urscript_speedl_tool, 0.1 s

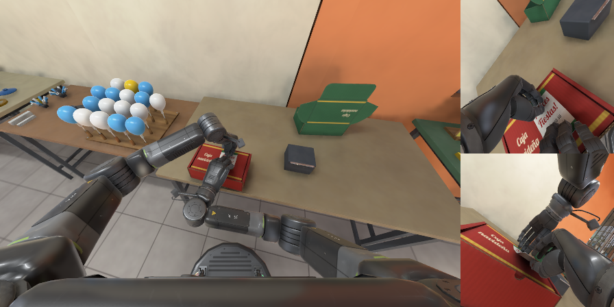R -29 519 355, 36 63 69, 19 -77 61, 8, tips 15 34 124, 21 57 125, 4 58 125, -12 55 121, -28 56 109. L -4 533 424, -7 99 -11, -54 -13 -83, 5, tips 15 -37 125, 21 -56 125, 4 -57 125, -12 -57 122, -27 -60 109. Base. Head 0 50. Camera 632, 0 78 63, 100 0 0

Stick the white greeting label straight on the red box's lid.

speedl(in_tool([-0.002, -0.028, -0.031, 0.08, -0.02, -0.03]), a=5) # right
rq_move(228) # right
set_thumb([0.000, 0.000, 0.000]) # right
set_index([-0.001, 0.016, -0.001]) # right
set_middle([0.000, 0.000, 0.000]) # right
set_ring([0.000, 0.000, 0.000]) # right
set_little([0.000, 0.000, 0.000]) # right
speedl(in_tool([0.000, 0.000, 0.000, 0.00, 0.00, 0.00]), a=5) # left
rq_move(239) # left
set_thumb([0.000, 0.000, 0.000]) # left
set_index([0.000, 0.000, 0.000]) # left
set_middle([0.000, 0.000, 0.000]) # left
set_ring([0.000, 0.000, 0.000]) # left
set_little([0.000, 0.000, 0.000]) # left
set_base([0.000, 0.000, 0.00])
set_head([0.00, 0.00])
